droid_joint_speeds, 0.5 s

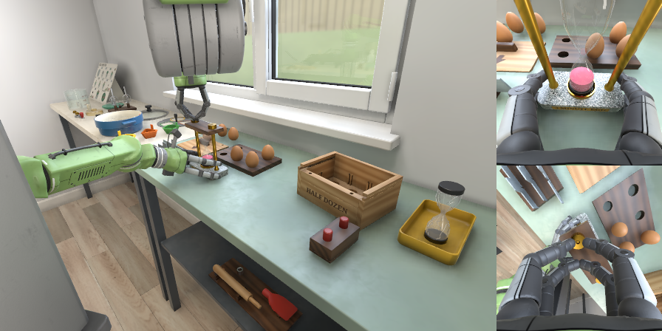R joints -29 20 60 21 136 126 -134, 554 60 180, 1 0 -100, 48 -88 0, 10, tips 18 -13 144, 18 13 145, -18 5 142, -18 -5 141. L joints -9 -8 -9 97 59 -31 39, 533 39 30, 77 -47 -42, -52 -85 0, 102, tips 18 63 149, 18 -55 151, -18 -72 146, -18 79 143. Torso joints 824. Base. Camera -190 -322 390, 87 25 -43, 26 -96 -4

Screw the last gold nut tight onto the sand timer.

[-0.05, 0.15, -0.40, 0.36, -0.10, 0.18, 2.08, 1.00, 0.000, 0.000, 0.000, 0.000, 0.000, 0.002, 0.000, 0.000, 0.000, 0.000, 0.000, 0.002, 0.00, 0.00, 0.00, 0.00, 0.00, 0.00, 0.00, 0.31, 0.000, 0.000, 0.000, 0.000, 0.000, 0.000, 0.000, 0.000, 0.000, 0.000, 0.000, 0.000, 0.000, 0.000, 0.000, 0.000]
